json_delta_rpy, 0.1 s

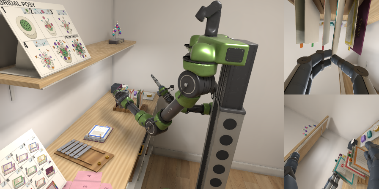R 318 -355 292, 59 -79 17, -35 -43 -83, 126, tips 0 -81 142, 12 79 144, -12 80 144. L 555 -362 196, -9 -98 -18, 99 -10 3, 0, tips 0 7 144, 12 -6 146, -12 -5 145. Base. Camera 155 1094 760, 17 -92 -36, -98 -20 6

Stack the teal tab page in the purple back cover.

{"left": {"position": {"x": 0.2, "y": 19.2, "z": 6.7}, "rotation": {"roll": 0.1, "pitch": 0.1, "yaw": 0.1}}}
